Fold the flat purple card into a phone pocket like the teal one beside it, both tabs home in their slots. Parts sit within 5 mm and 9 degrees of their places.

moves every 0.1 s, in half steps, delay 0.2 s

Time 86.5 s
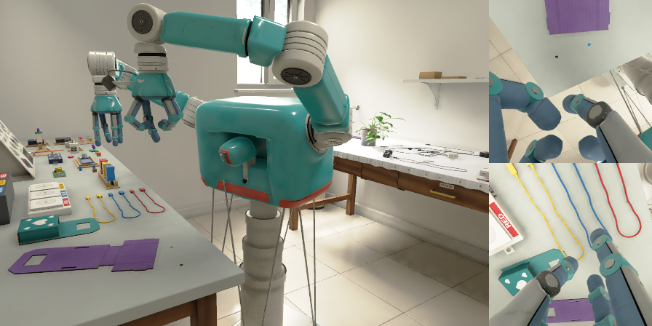C513 R393539507500600500575500434000t500515617i524500632m500524632r476500632e381490578 L450526426500600501425499566005t500500623i519500591m500481591r481500591e522485419

Rt500503498i495500493m500492493r505500493
Rt500489506i491500478m500490477r509500478
Rt500484508i498500465m500493464r502500465
Rt500483509i505500469m500498465r495500469
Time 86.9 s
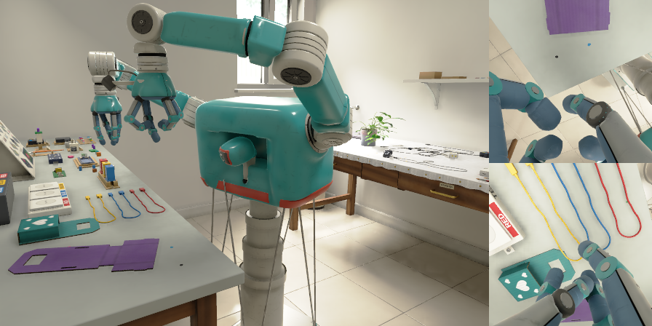C513 R393539507500600500575500434000t500518615i516500628m500521629r484500628e381490578 L450526426500600501425499566005t500500623i519500591m500481591r481500591e522485419

Rt500486507i509500479m500496475r491500479
Rt500495501m500501487
Rt500497501i504500496m500502495r496500496
Rt500497501i502500498r498500498
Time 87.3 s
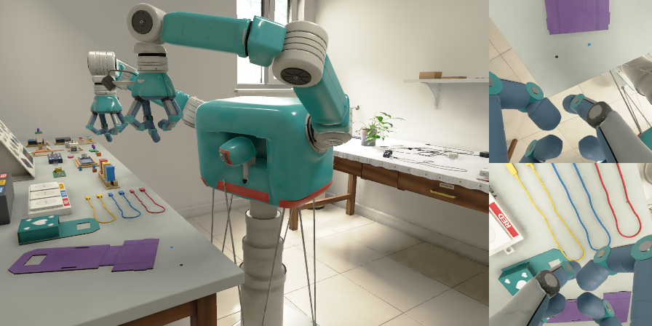C513 R393539507500600500575500434002t500503622i518500593m500518594r482500593e381490578 L450526426500600501425499566005t500500623i519500591m500481591r481500591e522485419

R508502489498498502500 L499506496500496502500
R519508469497494504500 L492518485501490506500
R534518440495488507500 L485536469504482511500
R547526418493482509500 L480550458506474513500
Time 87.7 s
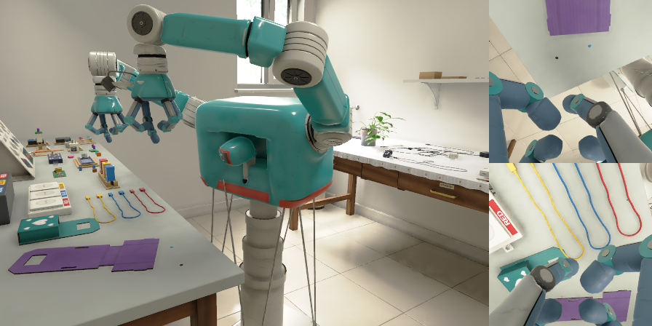C513 R394539505499600499576500435006t500500623i519500591m500519591r481500591e381490577 L449527426499600501424499565005t500500623i519500591m500481591r481500591e522486419

R553532407490480511500 L477558456506470515500
R555534405490482513500 L474562458505470517500
R555538405490482511500e522502400 L476564460505470519500
R553540405490480511500 L478566462503470517500
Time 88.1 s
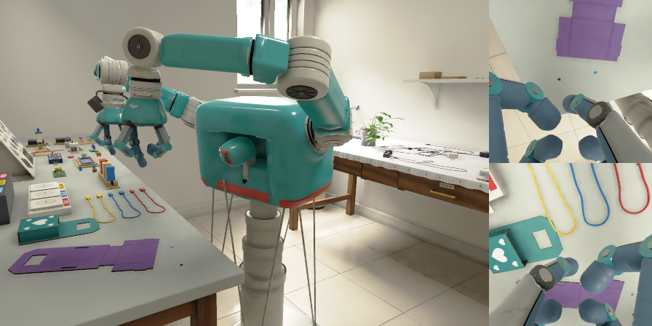C513 R405547484491599493584504446006t500500623i519500591m500519591r481500591e382490555 L443540416487599504412486546005t500500623i519500591m500481591r481500591e523494414

R551542409488480512500 L479566468503470517500
R550548411488480510500 L478570472505470517500
R548552412490482511500 L482572475505470517500
R546556412490480513500 L483576481505470517500
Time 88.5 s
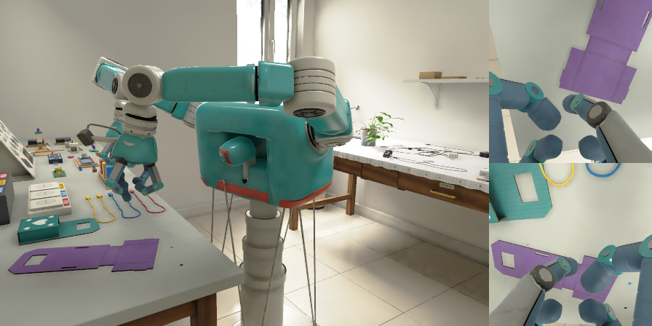C513 R416557463485597484591507459006t500500623i519500591m500519591r481500591e388494534 L438556408473596503407473524005t500500623i519500591m500481591r481500591e525503410

R543564418490480513500 L485576492505470517500
R538574425490480511500 L486576500503470517500e505532491
R528570440491484509500 L491566507504474515500e503522494
R516558462491488507500 L496550512504480513500
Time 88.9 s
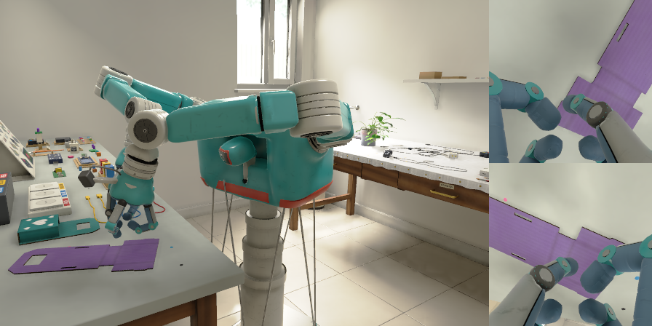C513 R424570446480595476595513470006t500500623i519500591m500519591r481500591e396500520 L434571405463593500407463504005t500500623i519500591m500481591r481500591e526510407

R509538481493492505500 L499528508503488509500
L499508504
hold
R500496502
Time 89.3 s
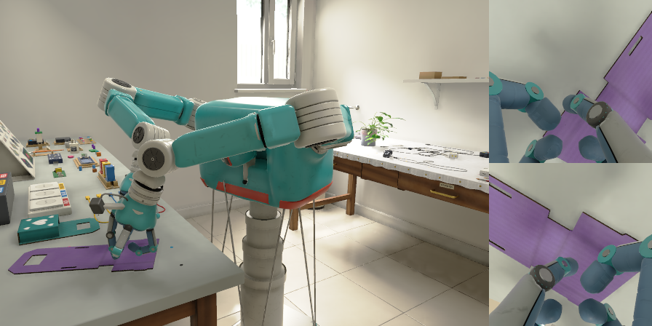C513 R427581438477593470596516478006t500500623i519500591m500519591r481500591e401508512 L433581406456590497411456491005t500500623i519500591m500481591r481500591e527514406

hold
hold
L502496502
R501494504 L502494502
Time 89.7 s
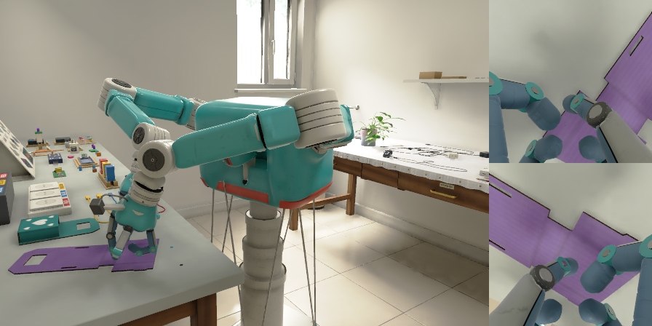C513 R427581438477593470596516477006t500500623i519500591m500519591r481500591e401509512 L433581406456590497411456491005t500500623i519500591m500481591r481500591e527514406

hold
hold
hold
R504518488e515508484 L505518505502500500500
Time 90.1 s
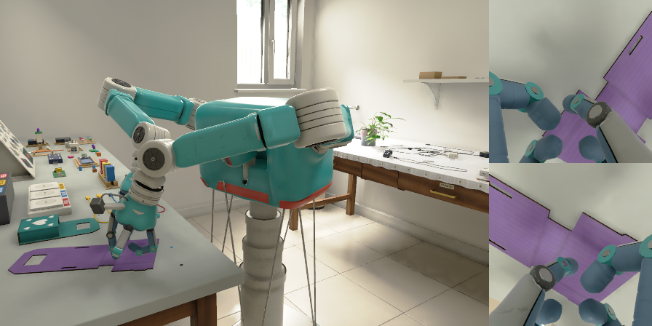C513 R427580439477593470596516477006t500500623i519500591m500519591r481500591e400508512 L433581407456590497411456491005t500500623i519500591m500481591r481500591e527514406

R507536479502500502500e520522479 L509538509
R507540483e515528482 L507540507498500502500
R501534496 L501530504492500501500
R500522500 L499516504492500499500
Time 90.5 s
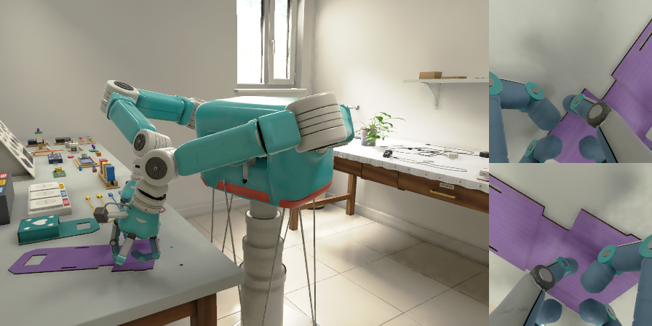C513 R428587436477593471596517478006t500500623i519500591m500519591r481500591e403512508 L434587408456590497411456491005t500500623i519500591m500481591r481500591e527517406

R502518502 L501510504
L501506506
R504518503 L498502512
L497500520500500500500
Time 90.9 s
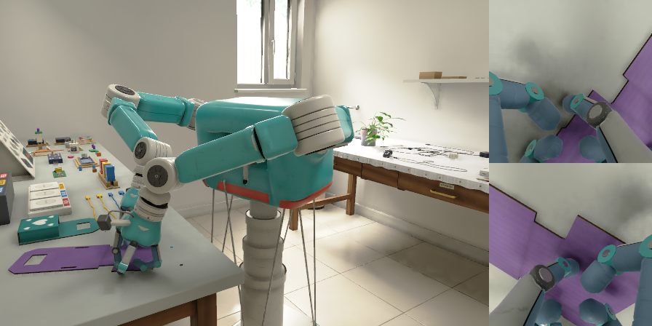C513 R427589435476592469596518477005t500501622i519500591m500519591r481500591e404513508 L434590409456590494411456493005t500500623i519500591m500481591r481500591e526517406

L497500520
Rt500498502 L498500512
hold
hold
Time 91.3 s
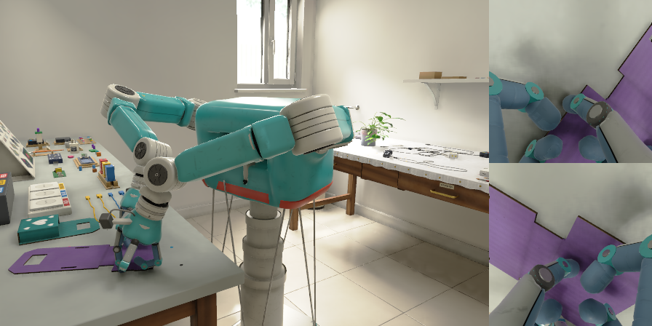C513 R427589435476592470596518477005t500501622i519500591m500519591r481500591e404513508 L434590411456589493411455492005t500500623i519500591m500481591r481500591e525517406

R504516501t500497502 L499498508526502502500
L501496506552502506500
L501496504564504506500
R504514501500500498500t500497503 L499496506560504503500
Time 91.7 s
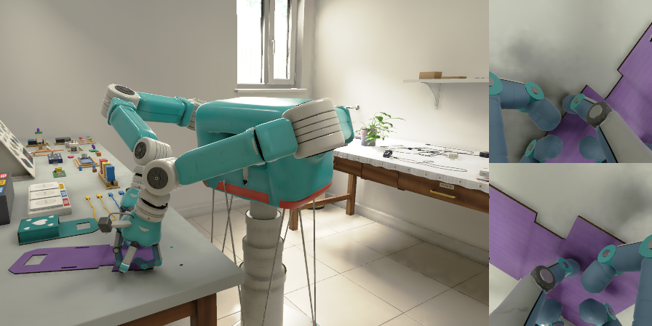C513 R427589435476592470596518477005t500501622i519500591m500519591r481500591e404513508 L434590410454589509412456484006t500500623i519500591m500481591r481500591e528522405

Rt500496503 L495492507540504502500
L496488512518504501500t500500501
L496484516508502501500t500500501
L495482519508502501500
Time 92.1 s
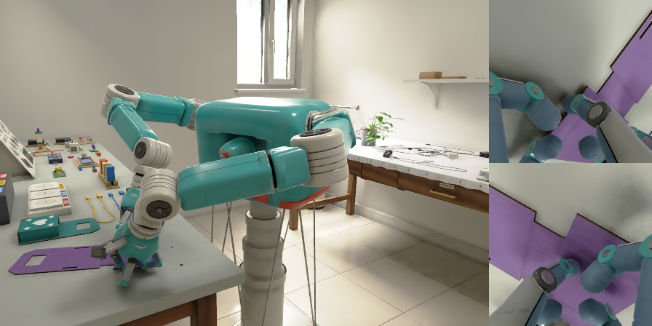C513 R427589435476592470596517477004t500501623i519500591m500519591r481500591e403513508 L434589410454582534412461473005t500500623i519500591m500481591r481500591e529531404

Rt500495502 L494482523
L495482521506502499500
L496486524508502499500
L496492524510502500500t500502501
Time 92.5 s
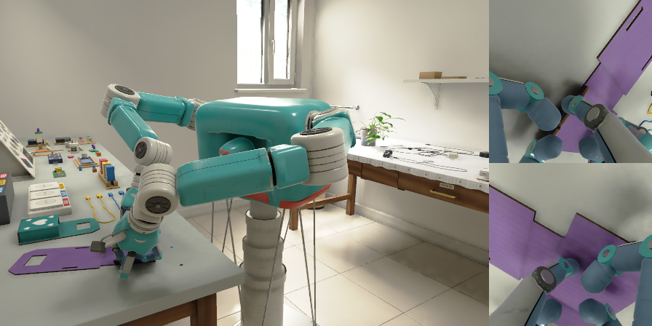C513 R428589435476592469596517477005t500501623i519500591m500519591r481500591e403513508 L434586412454580537412462472004t500499623i519500591m500481591r481500591e529530404

R502512502t500495503 L496496526510502500500
R504508501 L494498523510500500500
R504502501 L496484514502500500500
R506496501t500496503 L499470504494500501500
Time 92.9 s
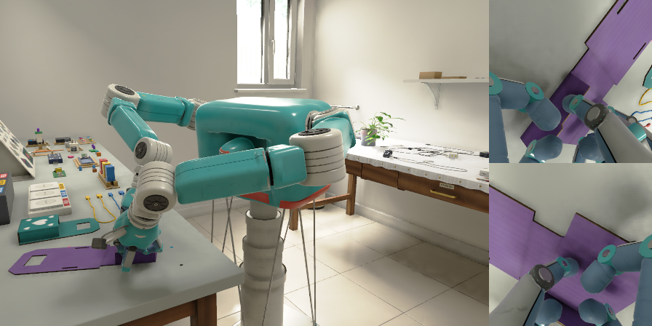C513 R428589435476592470596517477006t500500623i519500591m500519591r481500591e404513508 L433585418455578544411465470005t500500624i519500591m500481591r481500591e528531405

R504486501 L503472492486500502500t500501500
R501476506502498502500 L504482486480496499500t500500499
R497472532506488513500t500502499 L499488492485488490500
R493478560512476524500t500504498 L496496501491480480500
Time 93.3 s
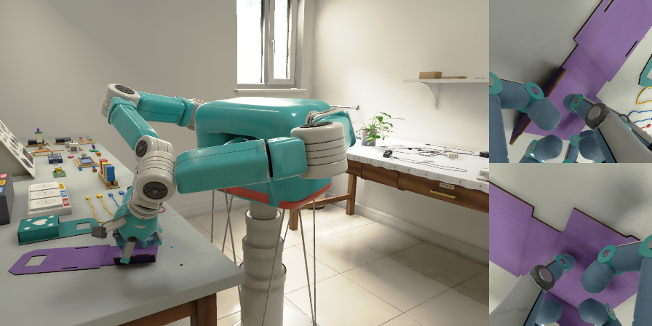C513 R428586436476592470596518478010t500496626i519500591m500519591r481500591e404512508 L433581416454581536412462473006t500501624i519500591m500481591r481500591e530525404

R496492554522472526500t500504497 L494504511495480479500
R498504536531474525500 L493506517497484483500
R504510527534476526500t500501499 L495508517496486487500
R502510525535478524500 L495508519496486489500
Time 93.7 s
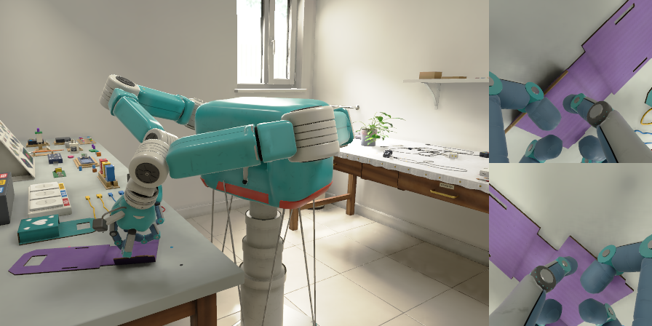C513 R427585446465591479593536500006t500500623i519500591m500519591r481500591e405506509 L432582418462589526411473462006t500500623i519500591m500481591r481500591e524520406

R502512514526486514500 L495518517500484488500
R501516504517494507500 L494526513506484487500
R502516500 L497530508505490491500
R502512500 L499524504
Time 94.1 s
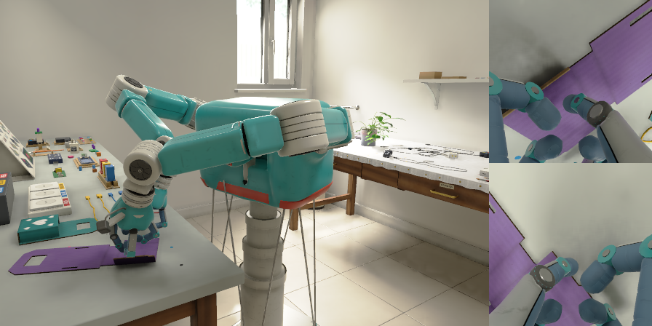C513 R427587449456589492588545518006t500500623i519500591m500519591r481500591e410507505 L431585421467592522414480454006t500500623i519500591m500481591r481500591e521518408

R503504494 L502520500
R502500486 L502516500
R503498482 L504516501t500500501
R503498480 Lt500500501
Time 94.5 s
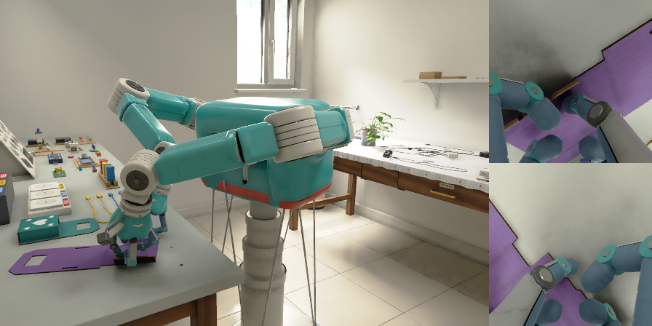C513 R427589448455589494587545519006t500500623i519500591m500519591r481500591e412510503 L430589421468592523415482451005t500500622i519500591m500481591r481500591e518521409

hold
R504498490 Lt500502502
hold
Lt500503502
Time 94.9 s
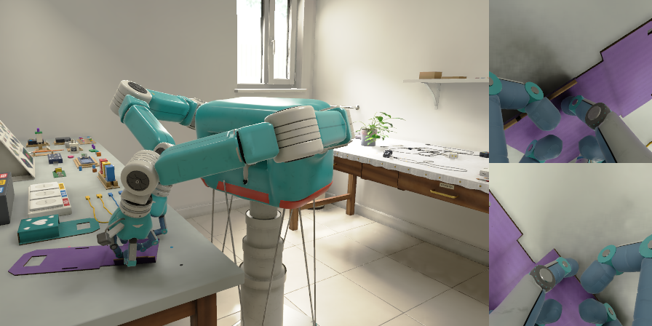C513 R428590446455589495587545519005t500500623i519500591m500519591r481500591e413511502 L430589421468592522415482451003t500498622i519500591m500481591r481500591e518521409

hold
R502500490 Lt500504502
R502504490
hold
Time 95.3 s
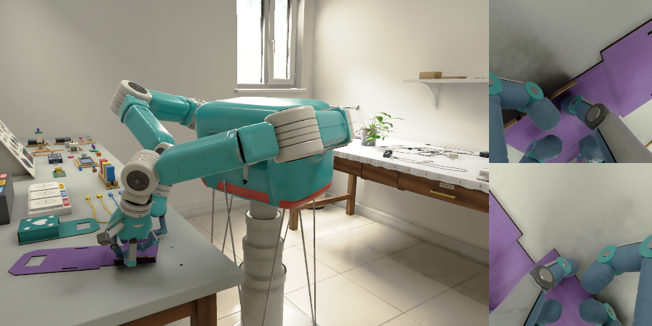C513 R428590446455589495587545519005t500500623i519500591m500519591r481500591e414511502 L430589421468592522415482451004t500498622i519500591m500481591r481500591e518521409

Lt500504502
hold
Rt500499501 Lt500504503
R501502492494498497500 Lt500504503
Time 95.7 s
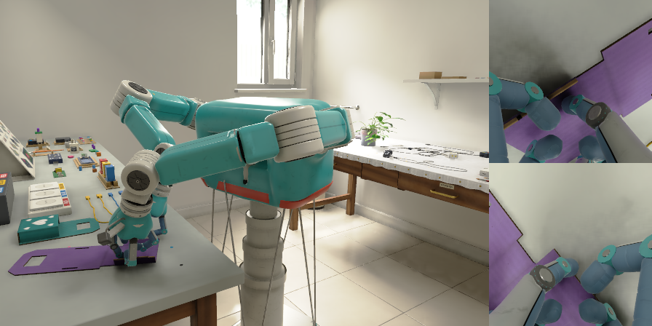C513 R428590446455589495587545519005t500500623i519500591m500519591r481500591e414511502 L430589421468592522415482451004t500499622i519500591m500481591r481500591e518521409

R501500494473496494500
R501498496451494488500 Lt500505503
R500498498442494485500
R502496500444496483500e447490542
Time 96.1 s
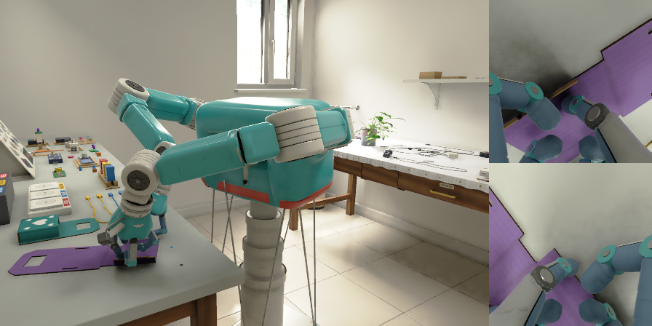C513 R428590446458588477588545512006t500500623i519500591m500519591r481500591e408508506 L431589421468592522415482451004t500499623i519500590m500481591r481500591e518521409

R502494498462498486500 Lt500506503
R503488494481498491500
R504484488490498496500 Li500500502
R504482486t500501499
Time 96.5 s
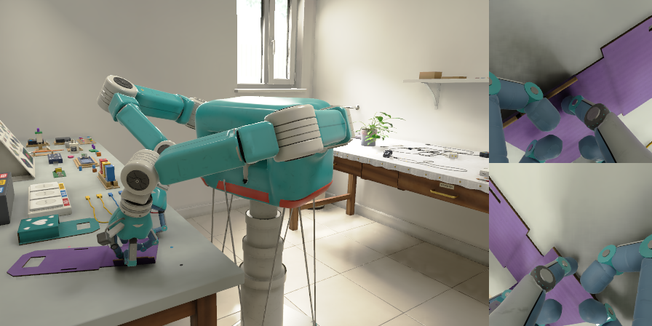C513 R428589447466582454592539502007t500499624i519500591m500519591r481500591e401507512 L431589420468592522415482451004t500499623i520500590m500481591r481500591e518521409

R505480483494498497500 Lt500507503i499500502
R505482479492498497500
R506486475490498496500
R508492473490498496500t500502499 Li499500503
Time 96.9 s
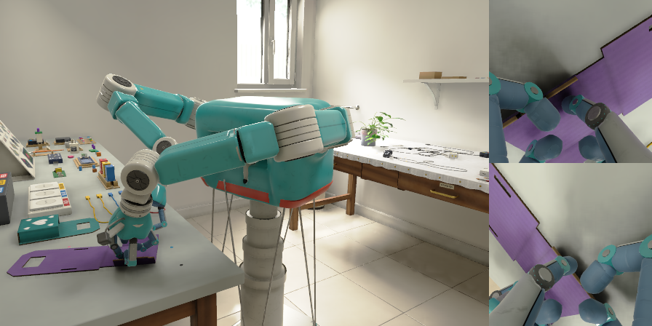C513 R428586445467581451592538501007t500499624i519500591m500519591r481500591e399507513 L431589420468592522415482451005t500499623i520500590m500481591r481500591e518521409

R506500473490498496500 L503514509t500507504
R506504475493498495500 L503510509
R504492486498500498500 L505504509i499500503
R504478499506500501500t500503499e510478498 L506498511
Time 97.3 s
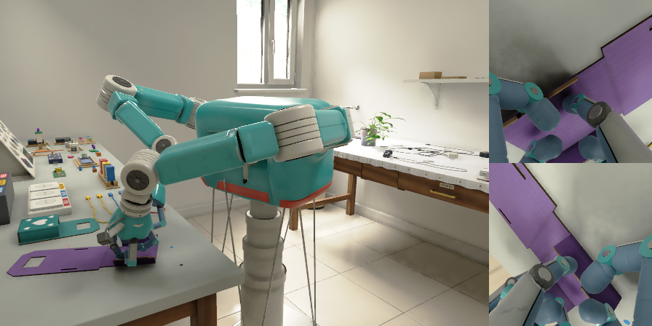C513 R429584440469578445593537499007t500499624i519500591m500519591r481500591e400507513 L431589421468592522415482451006t500500623i519500590m500481591r481500591e518521409

R503474509514500504500 L505488509
R499478518517500507500t500501500 L504478503502496498500t500502501
R494478523514498504500t500499500 L505470497501482494500t500496498i500500499
R491474529504496501500 L507468495500464490500t500495497i501500498
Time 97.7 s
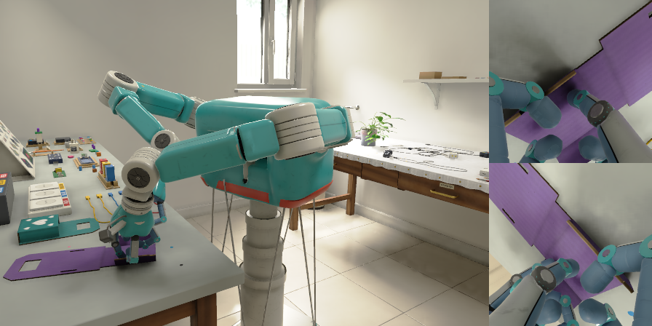C513 R429580441467581452592539502004t500501623i519500591m500519591r481500591e402503512 L431587422469592523415484450011t500506626i519500593m500481591r481500591e519519409

R486474540500494498500 L516468500499450484500t500495497
R480476548499492496500 L525470510499444482500
R476484551499490496500e461482553 L530476517499440480500
R472492550501490496500e463488553 L533484521501438480500
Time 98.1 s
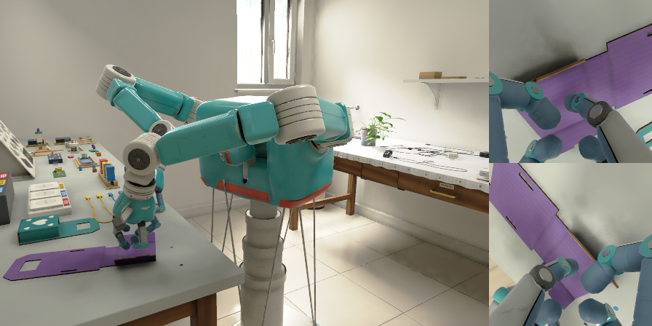C513 R427576447469582452592538506005t500500623i519500591m500519591r481500591e398499517 L434582421473595514431491428006t500501623i519500591m500481591r481500591e519513410

R468498550501492496500e463494555 L534490526501438480500
R468502548499492496500 L532492527499438478500
R468506548499490496500 L530494529499438478500e482462526
R467510545501490496500 L530498529499440480500e480468525
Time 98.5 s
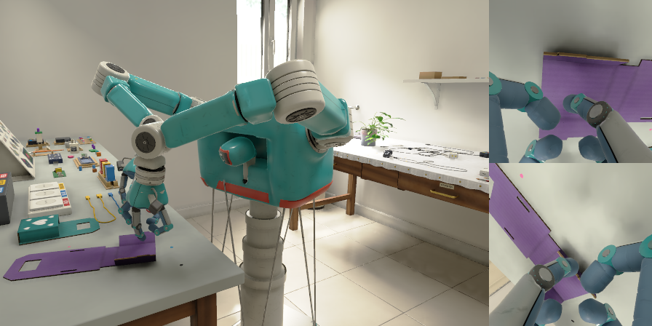C513 R420575458476583450593535513005t500500623i519500591m500519591r481500591e390496529 L441579425484599504469499405006t500501623i520500591m500481591r481500591e519502413

R472510538500494498500 L527498524500448484500
R480508527500496498500 L519498519500460488500
R490504515500496498500 L510498512499478492500
hold
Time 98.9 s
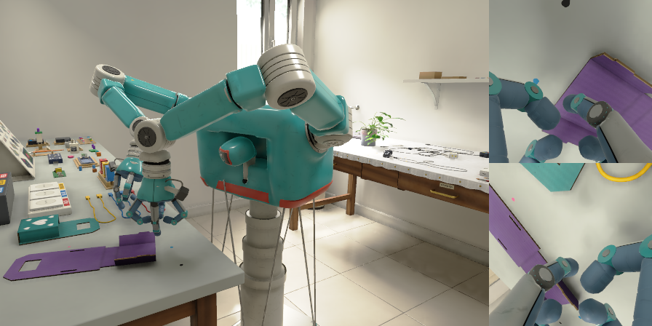C513 R413577467481583448593532519005t500500623i519500591m500519591r481500591e382498543 L448579431498600500513500401006t500501623i520500591m500481591r481500591e514495418

L502498500
hold
Lr500500501
Lt500510504i505500511m500497509r494500511
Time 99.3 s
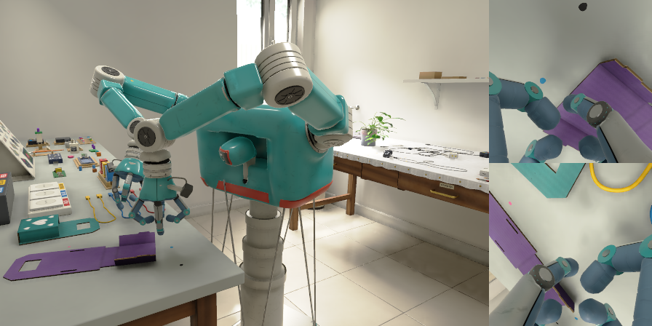C513 R413578468482584448593532519005t500500623i519500591m500519591r481500591e381499544 L448579431500600499516499401006t500501623i520500591m500481591r481500591e514495419

Lt500532508i528500528m500483526r472500528
Lt500556505i555500528m500460532r443500526
Lt500560497i563500513m500451523r434500511
R502498502 Li552500495m500463509r449500495
Lt500524493i530500488m500481500r473500489
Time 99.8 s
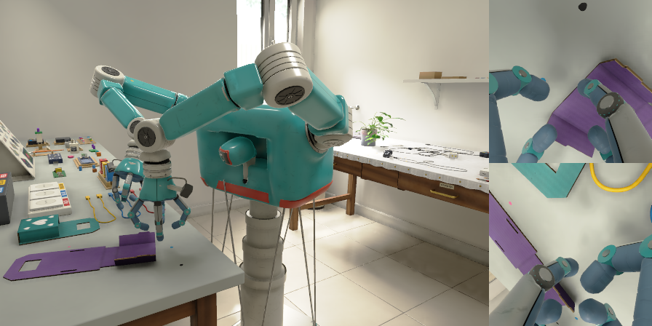C513 R413578468482584448593532519005t500500623i519500591m500519591r481500591e381498544 L448579431500600499516500401046t500528631i540500617m500468615r459500617e514495419

Li514500491m500491498
Li507500494m500495499r495500497
L500502502500498500500
L487520508502488502500
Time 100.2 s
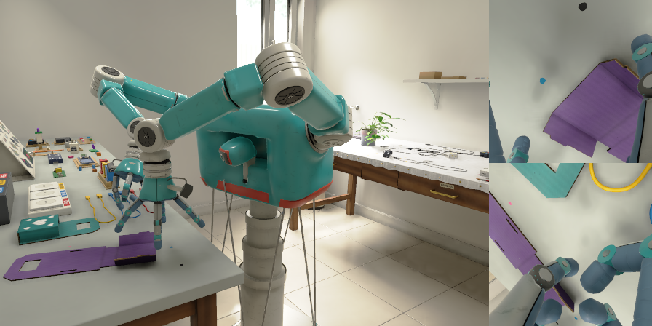C513 R413578468482584448593532519005t500500623i519500591m500519591r481500591e381499544 L448579431500600500516500401126t500572624i593500611m500430624r409500612e514495419

L472540512502480502500r497500498
L473542506500486500500
L480534499t500495500m500504500
L490526498t500495502i500500501m500507503
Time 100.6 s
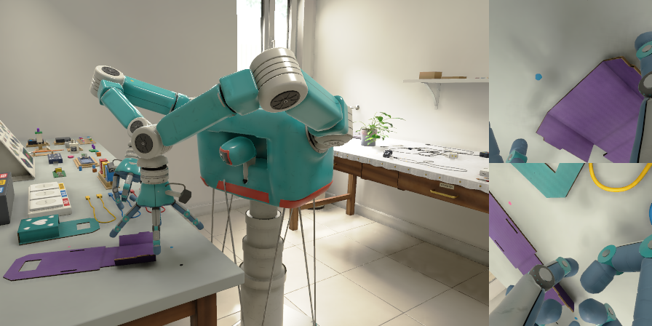C513 R413578468482584448593532519005t500500623i519500591m500519591r481500591e381499544 L445584433499600500524501403126t500573623i596500608m500427623r406500610e510498420

L496520499t500484504i497500503m500524505r502500502
Lt500498500i500500501m500505501r501500500
L500502500t500484503i498500502m500524504r502500502
Lt500473502i497500503m500541500r504500503
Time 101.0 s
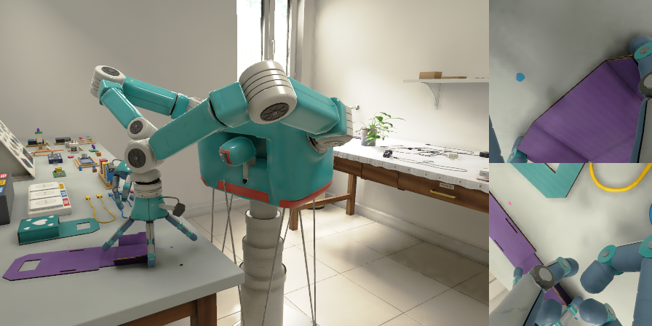C513 R413578468482584448593532519005t500500623i519500591m500519591r481500591e381499544 L442590432499600500526500403124t500569624i596500608m500431624r404500609e506503421

Lt500470502i495500504m500547499r505500504
Lt500479500i495500504m500536498r506500505
L504510499t500491498i495500504m500518498r505500504
Lt500497498i495500504m500509498r506500504
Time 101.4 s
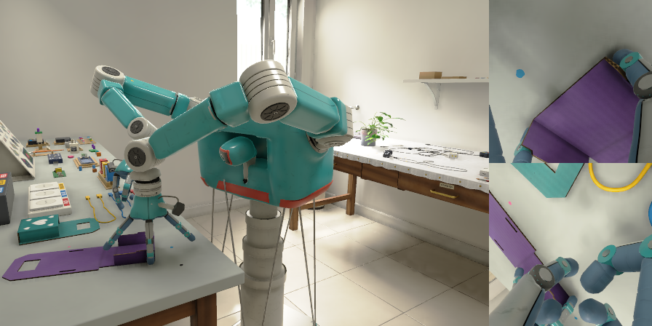C513 R413578468482584448593532519005t500500623i519500591m500519591r481500591e381499544 L442589433498600501526501403089t500552627i592500612m500450627r409500613e507503421

Lt500501499i494500504m500502499r504500503
Lt500505499i496500503m500497499
R507494493 L502504500t500500499m500505498r502500501
R517494484498498500500 L502500500498500500500t500494498i499500501m500504498r499500500
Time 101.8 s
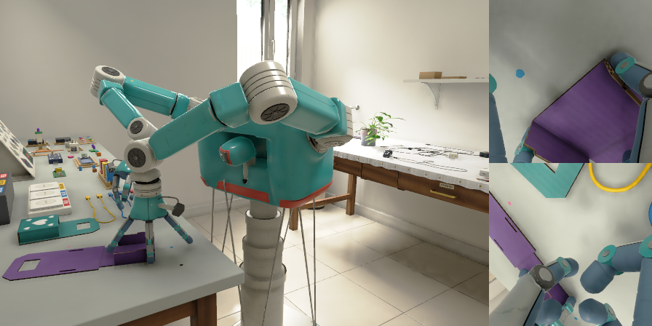C513 R413578468482584448593532519005t500500623i519500591m500519591r481500591e381499544 L442590433498600501526502403091t500553625i586500617m500449625r415500617e507503420

R528494474498494498500e515496470 L517500493498508500500t500492499i501500499m500504499r498500499
R535492467501492496500 L538498480498518500500t500492499i502500499m500505499r499500499
R540492464501492496500 L564498465500530500500i503500498m500508500r498500498
R540494464498494498500 L580498456500538500500t500495500
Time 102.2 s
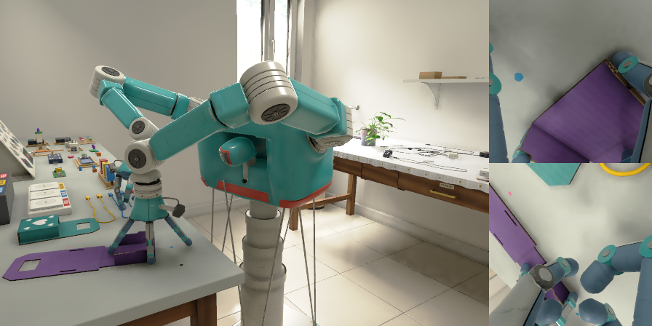C513 R416577464484583447593531521005t500500623i519500591m500519591r481500591e383498540 L443590432499600501524501403091t500553624i585500618m500448623r414500617e508503420

R540498464498494498500 L584498452500540500500t500496500r501500500
R540500464499492496500e520506463 L584498452500542500500i502500499m500508500r503500502
R538504465499492496500e522506463 L582498452500542500500
R536508465499492496500e520512465 L580500452498542500500r502500501
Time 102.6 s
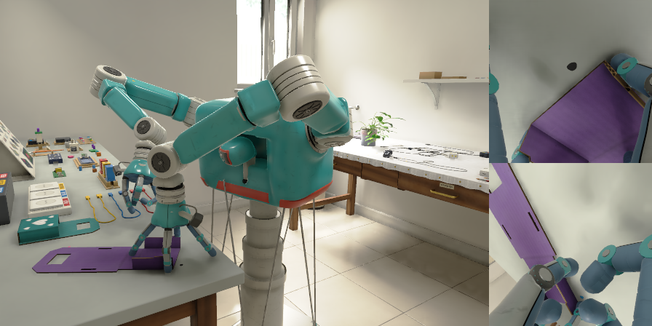C513 R426577455489584446592529527005t500500623i519500591m500519591r481500591e388499530 L460590421498600501494501400091t500552623i588500616m500447623r414500616e527500410

R535518469499492496500e518522464 L578500453500542500500
R531526472499494496500 L574500455500540498500
R521532481498494498500 L560500463500534500500
R511532492498494498500 L542500474498524500500
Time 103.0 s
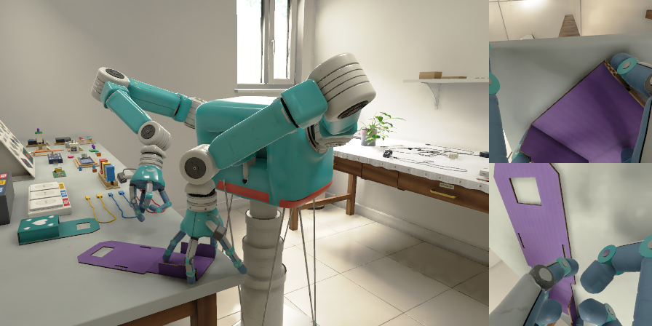C513 R434580448495584445591526532005t500500623i519500591m500519591r481500591e392503522 L478590411498600502463501407091t500552623i587500616m500448623r417500618e544501405

R504532499 L522500487498512500500
R502534500 L509500497
R500530500e501520492
R500524502
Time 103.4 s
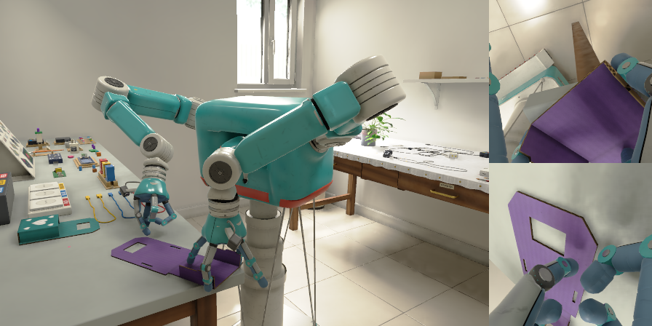C513 R436588445498583445590525535005t500500623i519500591m500519591r481500591e392510520 L485590406499600501450501414091t500552623i587500616m500448623r417500618e550501405

R501524504
hold
Rt500499502
hold
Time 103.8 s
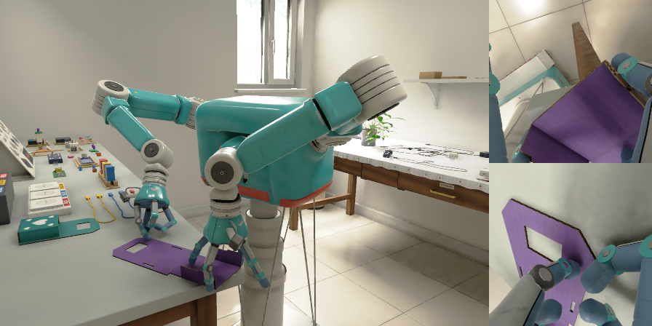C513 R436589445498582443590526534004t500502621i519500591m500519591r481500591e392511520 L486590406499600501450500414091t500552623i587500616m500448623r417500618e550501405

Rt500498502
Rt500496503
Rt500495504 L498494502497500493500
Rt500495504 L495486503490500484500
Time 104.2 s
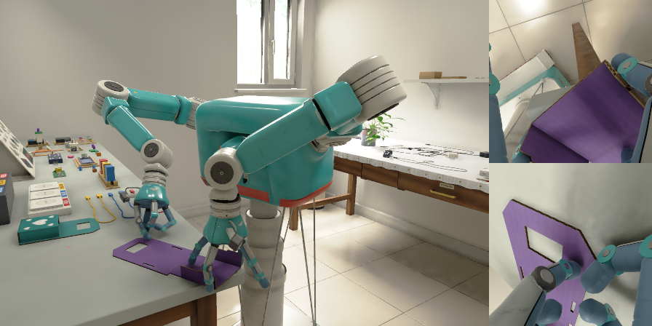C513 R435589445497582443590526534003t500503621i519500591m500519591r481500591e392511520 L486590406499600501450500414091t500552623i587500616m500448623r417500618e550501405

Rt500494504 L493478505484500473500e441474517
L491476505479500464500
Rt500493504 L487474506478498460500
Rt500493504 L485474508476498458500
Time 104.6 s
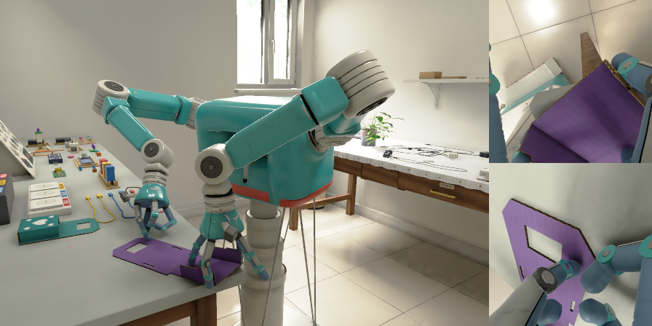C513 R436589445498582443590526534003t500503622i519500591m500519591r481500591e392511520 L485588406510599494450500413091t500553623i587500616m500448623r417500618e543498406

Rt500493504 L485476508476500460500
Rt500493504 L485482508478500462500
Rt500493504 L485484508481500465500
Rt500492504 L482486509483498467500
